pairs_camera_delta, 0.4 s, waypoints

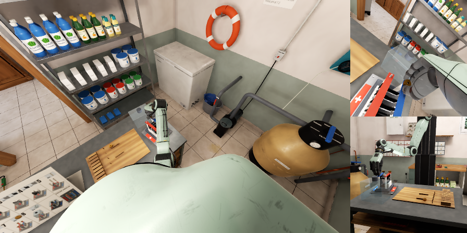R -192 -1 955, 0 58 82, -69 -59 42, 13, tips 20 39 148, 30 72 149, 8 71 149, -13 49 76. Base. Camera 940, 0 -58 -82

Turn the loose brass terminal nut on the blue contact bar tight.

position x=-1 y=-1 z=-1 rotation rx=+0.3 ry=+17.8 rz=+24.7 grip=-13 thumb thumb_x=+2 thumb_y=+22 thumb_z=-8 index index_x=-2 index_y=-10 index_z=-4 middle middle_x=+0 middle_y=-11 middle_z=-5 ring ring_x=+0 ring_y=+0 ring_z=-4 | base forward=+0 left=+0 turn_left=+0.0
